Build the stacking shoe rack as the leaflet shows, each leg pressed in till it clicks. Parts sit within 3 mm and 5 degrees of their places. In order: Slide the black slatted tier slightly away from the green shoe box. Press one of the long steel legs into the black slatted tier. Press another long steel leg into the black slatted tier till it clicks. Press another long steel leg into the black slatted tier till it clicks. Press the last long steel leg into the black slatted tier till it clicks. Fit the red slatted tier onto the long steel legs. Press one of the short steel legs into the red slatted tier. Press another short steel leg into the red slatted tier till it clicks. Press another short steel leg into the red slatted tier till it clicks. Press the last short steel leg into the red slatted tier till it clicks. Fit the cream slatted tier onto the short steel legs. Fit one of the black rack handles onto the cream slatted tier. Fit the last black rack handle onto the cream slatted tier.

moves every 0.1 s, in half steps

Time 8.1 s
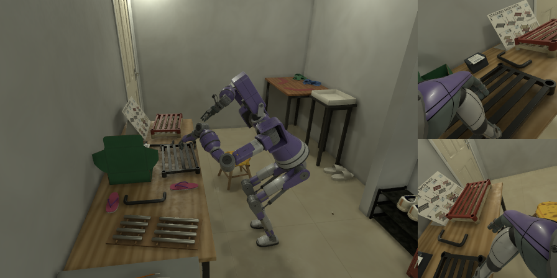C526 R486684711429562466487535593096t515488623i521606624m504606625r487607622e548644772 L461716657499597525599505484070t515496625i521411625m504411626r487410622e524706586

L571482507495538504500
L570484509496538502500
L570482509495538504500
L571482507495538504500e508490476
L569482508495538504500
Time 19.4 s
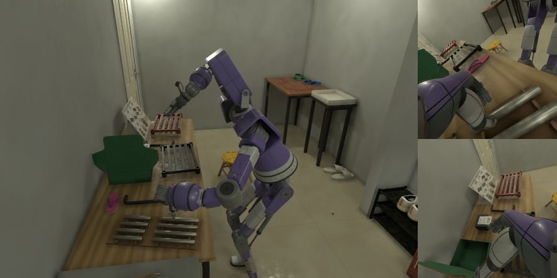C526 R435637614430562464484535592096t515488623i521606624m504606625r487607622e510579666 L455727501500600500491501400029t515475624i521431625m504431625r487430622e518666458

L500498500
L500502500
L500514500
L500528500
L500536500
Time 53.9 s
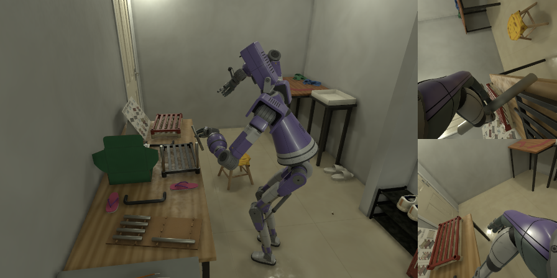C526 R520637723422562504533535588096t515488623i521606624m504606625r487607622e612579730 L475702678416537540456497410014t515468625i520439625m503439625r488440622e525691568

L459482594520494534500
L458482596519494536500m501507497r500505498
L462486591517496535500
L469494574514496528500
L479508549509498519500
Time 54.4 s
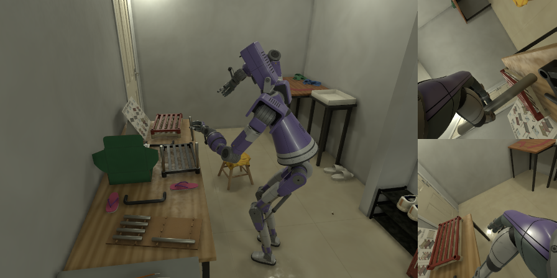C526 R520637723422562504533535588096t515488623i521606624m504606625r487607622e612579730 L465696702408504539461500408014t515468625i520439625m504439625r487440622e531697594

L489512522
L495506504500498503500
hold
L502504501500500500500
hold
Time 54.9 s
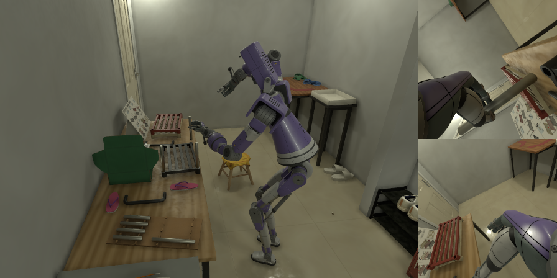C526 R520637723422562504533535588096t515488623i521606624m504606625r487607622e612579730 L463697704408500539461500408014t515468625i520439625m504439625r487440622e533697598

L500500500
L498502499
L498508499496500502500
L497516500493500503500
L497520500492500501500
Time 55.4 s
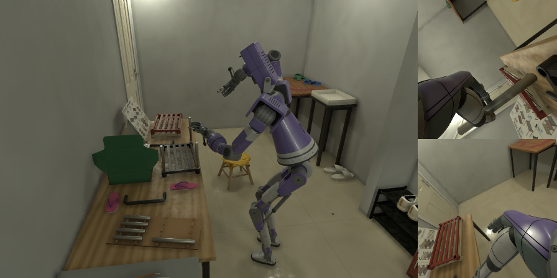C526 R520637723422562504533535588096t515488623i521606624m504606625r487607622e612579730 L463699705408500539461497408014t515468625i520439625m504439625r487440622e532697598

L499520502493500503500
L499518502496500502500
L500518500
L500518500
L500518500
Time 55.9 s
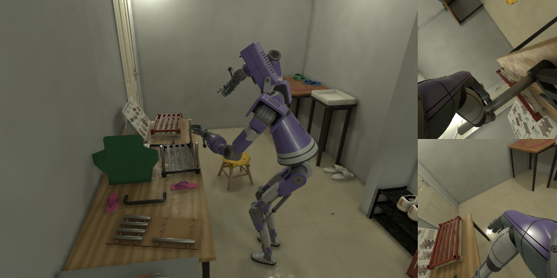C526 R520637723422562504533535588096t515488623i521606624m504606625r487607622e612579730 L463704705408500539461494408014t515468625i520439625m504439625r487440622e533697599

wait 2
L500500500
hold
Lt500468485i500519492m501509496r501506497
L500506500t505452471i499529485m501514493r501509496
L500510500t507447463i498533482m501517492r501510496
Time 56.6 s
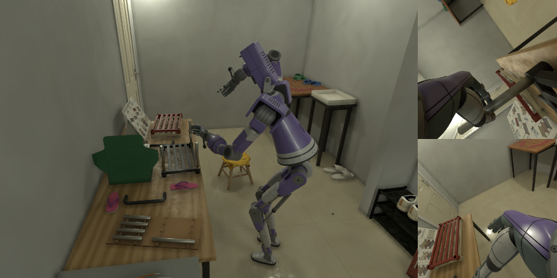C526 R520637723422562504533535588096t515488623i521606624m504606625r487607622e612579730 L463706705408500539461494408013t515468624i522439625m504439625r488441621e534697599

L500514500t507446462i497534481m501518491r501509496
L500514500i498535481
L500516500r501510496
L501522498
L500528497
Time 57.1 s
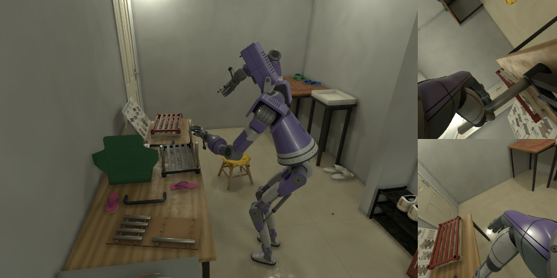C526 R520637723422562504533535588096t515488623i521606624m504606625r487607622e612579730 L463707705408499539461495408012t514467624i521440625m507440625r487440621e534697601

L500532497
L498534496
L498536496t512445461i499534481m498519491r501508497
hold
hold
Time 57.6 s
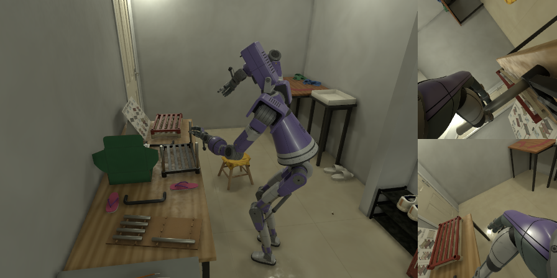C526 R520637723422562504533535588096t515488623i521606624m504606625r487607622e611579730 L463709705408498539461495408012t510468624i520440625m500440625r487441621e535698601

hold
hold
L501512498t507467486i500518493m503509496r501504499
L500498500t500499500i500501500m500501500r500500501
L500496500t500501500i500499500m499499500r500499500
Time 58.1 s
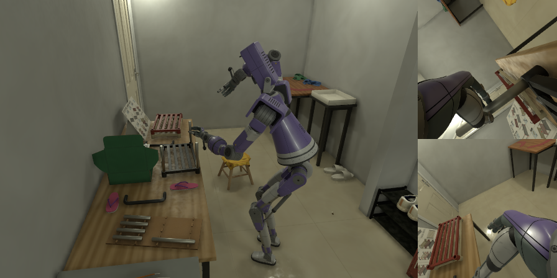C526 R520637723422562504533535588096t515488623i521606624m504606625r487607622e612579730 L463709705408500539461494408016t510471625i520439626m500440626r487441622e535698601

L500496500t500501500i500498500m499498500r500498500
Lt500500499m499498499r500497499
Lt499501499i500498499m499497499r500497500
Lt502507500i500492500m501493500r500492500
L503498500t504507500i500491500m503493500r500492501
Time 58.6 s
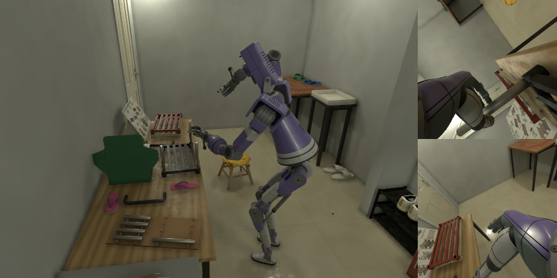C526 R520637723422562504533535588096t515488623i521606624m504606625r487607622e612579730 L463708705408500539461494408023t510473624i520435625m499436625r486436621e534697601

L521490491t504504500i501494500
L541478478t503500500i501500500m501498500r501497500
L544468453499496494500t501498500m502499500r501499500
L534458429498490489500
L514458412499486484500
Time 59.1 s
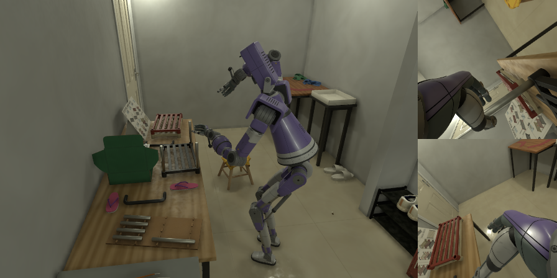C526 R520637723422562504533535588096t515488623i521606624m504606625r487607622e612579730 L471702696407504536464495407030t515476624i521431625m503430625r487430622e539702590

L496458403501482481500
L487462402501482481500
L484460399500482480500
L483460401500480480500e501494447
L483460401500480480500e502494452
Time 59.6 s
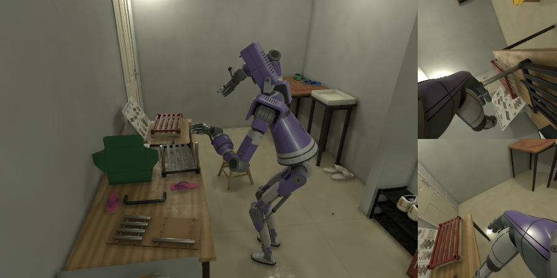C526 R520637723422562504533535588096t515488623i521606624m504606625r487607622e612579730 L468691667404522519480500402030t515476624i521431625m504430625r487430622e540701573

L483462401501480478500
L483462401500482480500
L482460398500480480500
L483460401500480480500
L483460401500482480500
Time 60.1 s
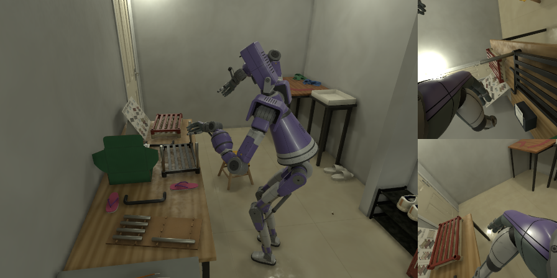C526 R520637723422562504533535588096t515488623i521606624m504606625r487607622e612579730 L465681640408540504497502400030t515476624i521431625m504430625r487430622e537696559

L482460403500482480500
L482462403500482480500e484466454
L481460400500480480500
L484462402500480480500
L485462405500482480500
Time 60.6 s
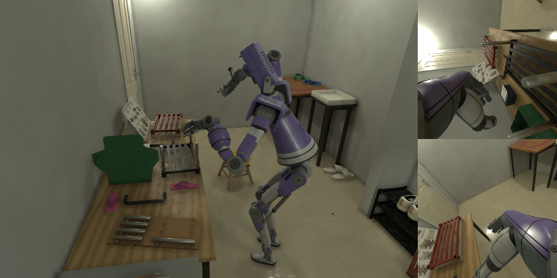C526 R520637723422562504533535588096t515488623i521606624m504606625r487607622e612579730 L461671613418556489514501401030t515476624i521431625m504430625r487430622e533687545

L487468422500486483500
L489478443499490487500
L493488468499494494500
L497496490
L498500499500498500500
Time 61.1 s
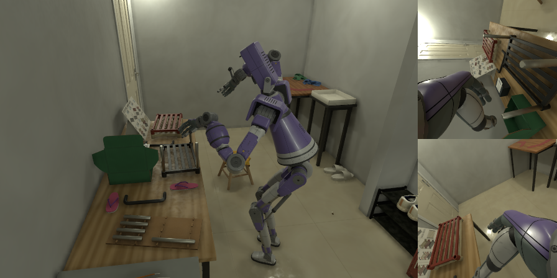C526 R520637723422562504533535588096t515488623i521606624m504606625r487607622e612579730 L459667603423562485520500402030t515476624i521431625m504430625r487430622e532680538

hold
hold
R500502500497500500500
R503506500490502503500
R507512497480504503500e519510508
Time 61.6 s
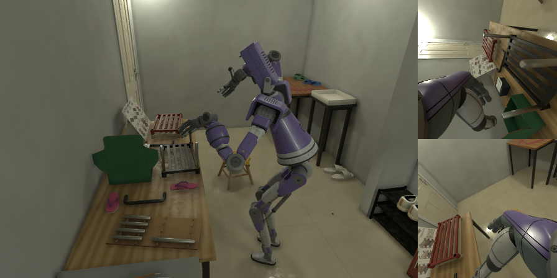C526 R520638723421561502533540586096t515488623i521606624m504606625r487607622e612580731 L459667603423562484520500402030t515476624i521431625m504430625r487430622e531680539

R511516495469506505500e527512510
R513518489459508510500e535522516
R512518484445510515500e544534522
R509516474434512519500e548544525
R502508467425514522500e550552526
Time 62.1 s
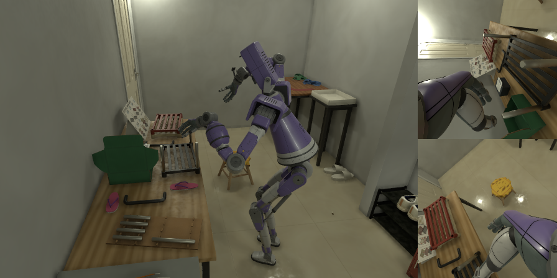C526 R523642717413547483532578554096t515488623i521606624m504606625r487607622e622587736 L459667603423562484520500402030t515476624i521431625m504430625r487430622e532680539

R496496458414514527500e551564529
R490478456405516532500e551576529
R483458455396518538500e548588530
R478438462386518541500e538602530
R475420477381520542500e527608527
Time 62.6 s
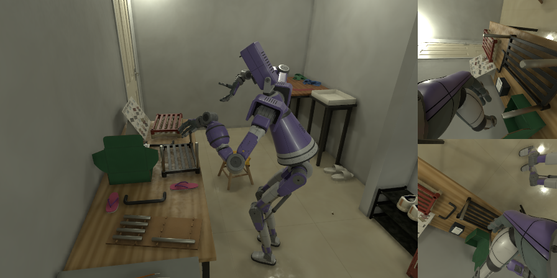C526 R518629706403494478503593463096t515488623i521606624m504606625r487607622e634607743 L459667603423562484520500402030t515476624i521431625m504430625r487430622e531680539

R474406496371522542500e512618524 L500500500
R473408517369520538500e495626521 Le500502500
R469416539362520534500e473632517
R466442554363518522500
R456472554361514511500
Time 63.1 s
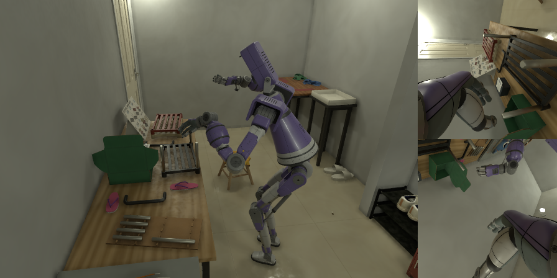C526 R510608717409470527473494404096t515488623i521606624m504606625r487607622e631638748 L459667603423562484520500402030t515476624i521431625m504430625r487430622e531680539

R444510543365510499500e421612497
R430542518370504485500e399604489
R418572480379496469500e385590481
R418588433393488457500
R423598388408480446500
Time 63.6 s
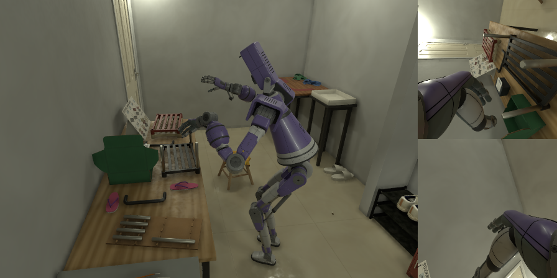C526 R491626712410531530458420457096t515488623i521606624m504606625r487607622e605662745 L459667603423562484520500402030t515476624i521431625m504430625r487430622e531680539

R442598352426474439500
R466596322442468433500
R496588312460466429500
R524578317479464430500
R549570330492464435500
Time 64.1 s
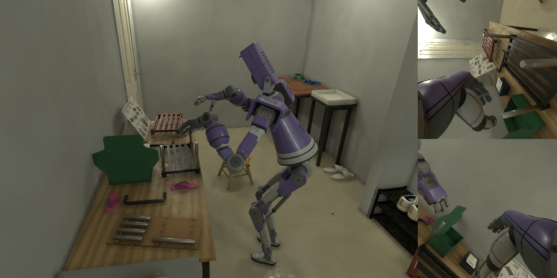C526 R488649669440579489426440471096t515488623i521606624m504606625r487607622e573666733 L459667603423562484520500402030t515476624i521431625m504430625r487430622e531680539

R566564350503464441500e415474451
R576556377511466447500e427468454
R578546406518470454500e436468456
R576538429521474461500e446472456
R566530449521480468500e458474462
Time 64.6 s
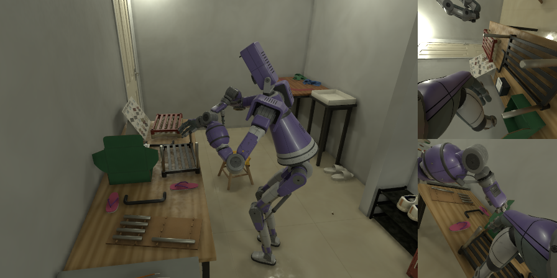C526 R511665637489599491419485443096t515488623i521606624m504606625r487607622e554659720 L459667603423562484520500402030t515476624i521431625m504430625r487430622e531680539

R553524464519484477500e468478469
R541518478515488483500
R525510489510492490500
hold
R501500498
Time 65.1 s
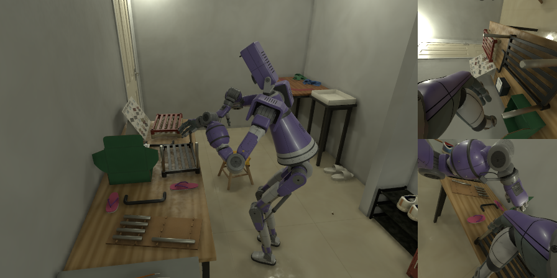C526 R519668633500600500423500436096t515488623i521606624m504606625r487607622e549655715 L459667603423562484520500402030t515476624i521431625m504430625r487430622e532680539

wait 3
B501501501
B502504505
B504508510
B505512516
B507516521
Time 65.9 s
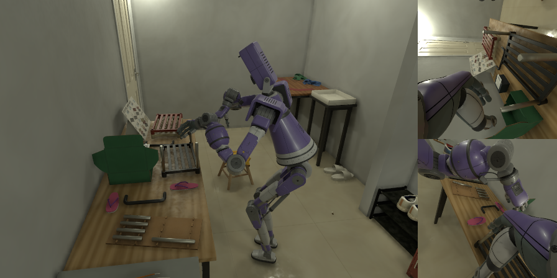C526 R516668629500600500425500434096t515488623i521606624m504606625r487607622e544655711 L457667597424562482523500403030t515476624i521431625m504430625r487430622e531680535

B509520526
B510523530
B511526534
B512529537
B514532542
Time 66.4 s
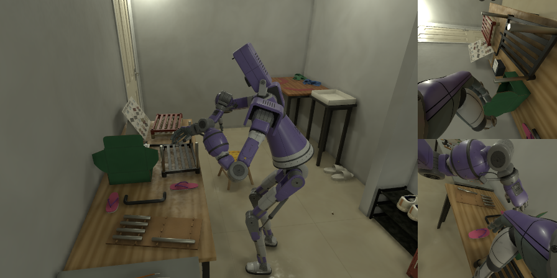C526 R507668609500600500433500426096t515488623i521606624m504606625r487607622e525655693 L452667570426562474534500406030t515476624i521431625m504430625r487430622e532680517

B515534545
B516537548
B516538549
B516539551
B516539552
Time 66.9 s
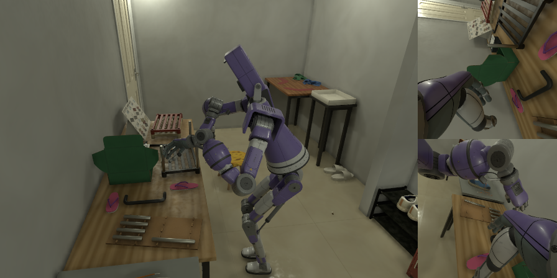C526 R496668576500600500447500415096t515488623i521606624m504606625r487607622e499655662 L448667528432562461550500413030t515476624i521431625m504430625r487430622e537680490

B517541553
B517540552
B517540551
B516539551
B516538550
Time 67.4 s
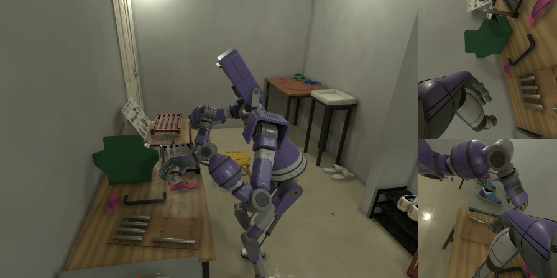C526 R491668538500600500464500407096t515488623i521606624m504606625r487607622e478655624 L454667482441562449566500425030t515476624i521431625m504430625r487430622e549680462

B515536547
B514534545
B513532542
B513529538
B512527534
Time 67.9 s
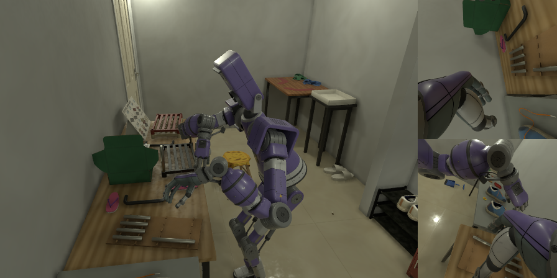C526 R493668506500600500480500402096t515488623i521606624m504606625r487607622e466655589 L465667445450562440577500436030t515476624i521431625m504430625r487430622e562680441

B510523530
B509520527
B507516522
B506513517
B504508511
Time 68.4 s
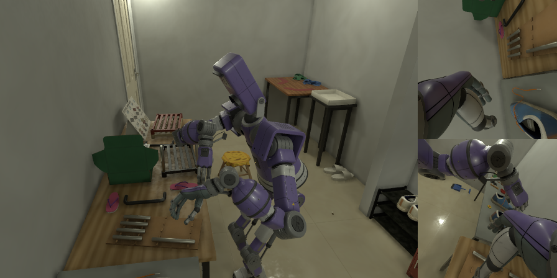C526 R496668489500600500489500401096t515488623i521606624m504606625r487607622e462655568 L474667425455562435582500443030t515476624i521431625m504430625r487430622e571680430

B502504506
hold
hold
hold
hold
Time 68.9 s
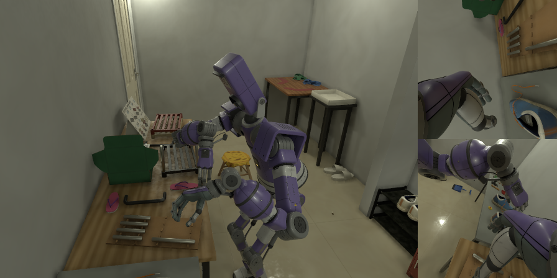C526 R497668487500600500490500400096t515488623i521606624m504606625r487607622e461655566 L475667424456562435583500444030t515476624i521431625m504430625r487430622e572680429

hold
R480512490501498498500t500505501i500495501m500494500r500494500
R458526480501494498500t500511501i500489501m500489500r500489500
R437544471501494498500t500511501i500488501m500488500r500488500
R429556468501496498500t500513500i500488500m500488500r500488500
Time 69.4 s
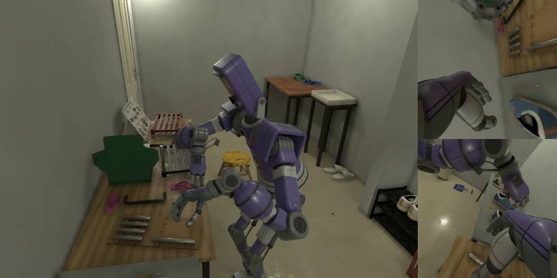C526 R487675482501600501494501400080t515499624i521593626m504595625r488595622e462658568 L475667423456562435583500444030t515476624i521431625m504430625r487430622e572680428

R427568472502502501500t500512500i500489500m500488500r500488500
R429576476502506504500t500512500i500489500m500488500r500488500
R435580478502506504500t500512500i500489500m500488500r500488500
R439582478500504503500t500511500i500489500m500488500r500488500
R442586475498500499500t500510500i500488500m500488500r500489500
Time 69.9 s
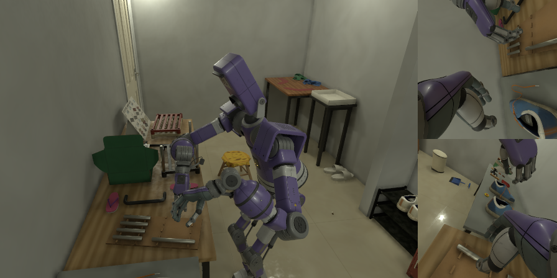C526 R470696476500600503490503400043t515517624i521575626m504575625r488575622e465665570 L475667423456562435583500444030t515476624i521431625m504430625r487430622e572680428

R443586473495496496500t500508500i500494500m500495500r500495500
R441582472495496496500t500502500i500496500m500496500r500496500
R439582471497498498500t500503500
R441580469497500500500t501509498i500493498m500496499
R447576474498504506500t500502500i500499500m500499500
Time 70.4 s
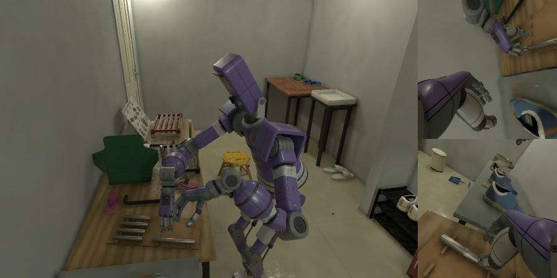C526 R454717468502600501492501400026t516527624i521567625m504568625r488570622e469672565 L475667423456562435583500444030t515476624i521431625m504430625r487430622e572680428

R467570484e514512478
R490556493
R500532497
hold
hold
hold
